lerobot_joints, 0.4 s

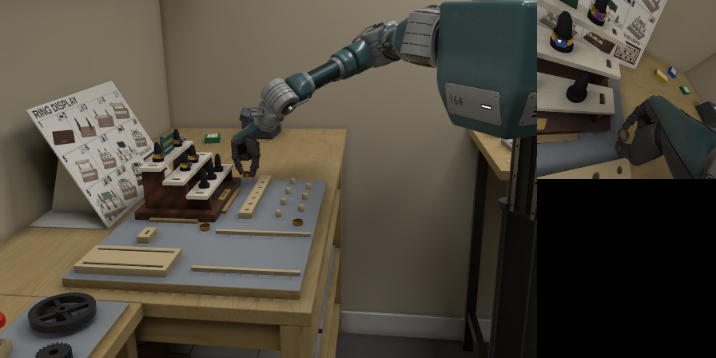R joints 104 111 -126 116 -144 65 -93, 326 -549 47, 1 0 -100, 46 -89 0, 11, tips 15 28 124, 15 65 125, 7 44 68, -10 41 60, -22 41 54. Torso joints 744. Base. Camera 782 802 478, -34 -89 -30, -93 37 -4
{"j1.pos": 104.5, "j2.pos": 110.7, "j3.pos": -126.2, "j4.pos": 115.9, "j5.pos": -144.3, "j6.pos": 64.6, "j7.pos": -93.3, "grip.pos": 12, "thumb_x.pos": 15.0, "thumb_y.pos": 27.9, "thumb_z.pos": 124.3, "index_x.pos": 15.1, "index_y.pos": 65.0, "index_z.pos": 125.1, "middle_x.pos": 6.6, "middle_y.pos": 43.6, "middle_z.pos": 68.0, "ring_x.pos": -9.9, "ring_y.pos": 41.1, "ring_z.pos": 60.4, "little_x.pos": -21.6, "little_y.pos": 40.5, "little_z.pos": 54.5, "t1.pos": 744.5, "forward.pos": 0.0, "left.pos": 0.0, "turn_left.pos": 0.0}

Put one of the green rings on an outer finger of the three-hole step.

{"j1.pos": 104.4, "j2.pos": 110.5, "j3.pos": -126.6, "j4.pos": 116.0, "j5.pos": -144.5, "j6.pos": 65.2, "j7.pos": -92.1, "grip.pos": 0, "thumb_x.pos": 15.6, "thumb_y.pos": 34.2, "thumb_z.pos": 122.8, "index_x.pos": 15.4, "index_y.pos": 59.7, "index_z.pos": 124.4, "middle_x.pos": 6.6, "middle_y.pos": 43.5, "middle_z.pos": 67.8, "ring_x.pos": -10.0, "ring_y.pos": 40.3, "ring_z.pos": 61.1, "little_x.pos": -21.3, "little_y.pos": 40.6, "little_z.pos": 54.3, "t1.pos": 744.5, "forward.pos": 0.1, "left.pos": 0.0, "turn_left.pos": 0.0}
